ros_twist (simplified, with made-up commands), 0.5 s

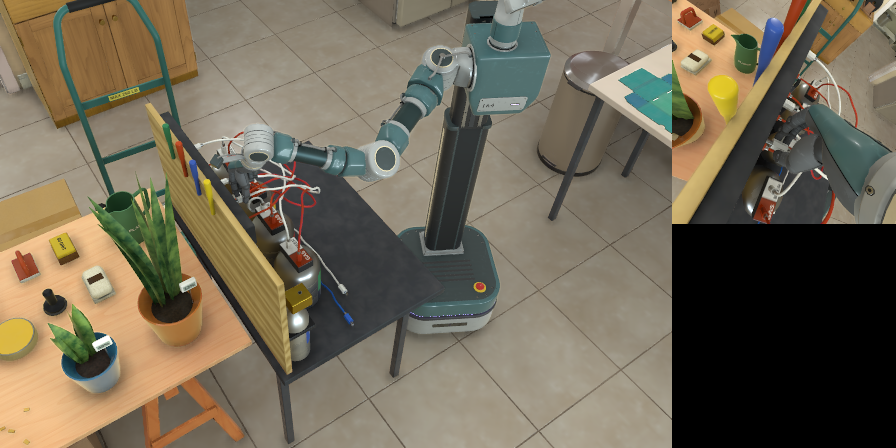R 354 -713 1080, 27 1 -96, -86 -45 -24, 11, tips 15 33 125, 24 59 125, 7 60 125, -10 43 56, -22 42 51. Base. Camera 1500 -564 2334, -64 5 -77, 7 100 1

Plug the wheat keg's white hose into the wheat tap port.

twist: {linear: {x: 0.007, y: -0.012, z: -0.002}, angular: {x: 0.00, y: 0.00, z: 0.00}}
gripper: {position: 0.000}
thumb: {thumb_x: -0.001, thumb_y: -0.013, thumb_z: 0.005}
index: {index_x: 0.000, index_y: 0.004, index_z: 0.002}
middle: {middle_x: 0.000, middle_y: 0.003, middle_z: 0.002}
ring: {ring_x: 0.000, ring_y: 0.000, ring_z: 0.000}
little: {little_x: 0.000, little_y: 0.000, little_z: 0.000}
cmd_vel: {linear: {x: 0.000, y: 0.000}, angular: {z: 0.000}}
